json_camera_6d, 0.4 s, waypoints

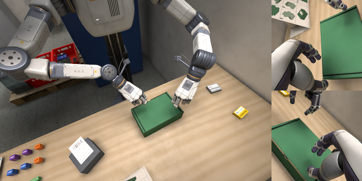R 23 47 669, 30 50 81, 76 39 -52, 32, tips 15 23 125, 24 70 126, 6 70 125, -10 40 66, -21 39 59. L 222 48 640, 15 56 81, 66 -67 34, 49, tips 15 -13 125, 24 -77 126, 6 -77 125, -10 -40 66, -21 -39 59. Base. Camera 726, -11 -60 -79
{"right": {"position": [0.023, 0.047, 0.669], "rotation": [0.582, -0.770, 0.261, 0.756, 0.393, -0.523], "gripper": 0.032, "thumb": [0.015, 0.023, 0.125], "index": [0.024, 0.070, 0.126], "middle": [0.006, 0.070, 0.125], "ring": [-0.010, 0.040, 0.066], "little": [-0.021, 0.039, 0.059]}, "left": {"position": [0.222, 0.048, 0.640], "rotation": [-0.738, -0.484, 0.470, 0.657, -0.672, 0.341], "gripper": 0.049, "thumb": [0.015, -0.013, 0.125], "index": [0.024, -0.077, 0.126], "middle": [0.006, -0.077, 0.125], "ring": [-0.010, -0.040, 0.066], "little": [-0.021, -0.039, 0.059]}, "base": [0.000, 0.000, 0.000]}

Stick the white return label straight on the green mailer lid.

{"right": {"position": [-0.081, 0.071, 0.636], "rotation": [0.437, -0.894, 0.099, 0.717, 0.279, -0.639], "gripper": 0.018, "thumb": [0.016, 0.030, 0.124], "index": [0.023, 0.066, 0.125], "middle": [0.006, 0.066, 0.125], "ring": [-0.010, 0.040, 0.066], "little": [-0.021, 0.039, 0.059]}, "left": {"position": [0.219, 0.026, 0.634], "rotation": [-0.704, -0.517, 0.486, 0.687, -0.671, 0.280], "gripper": 0.037, "thumb": [0.015, -0.024, 0.123], "index": [0.023, -0.071, 0.124], "middle": [0.006, -0.071, 0.125], "ring": [-0.010, -0.040, 0.065], "little": [-0.022, -0.039, 0.060]}, "base": [0.000, 0.000, 0.000]}
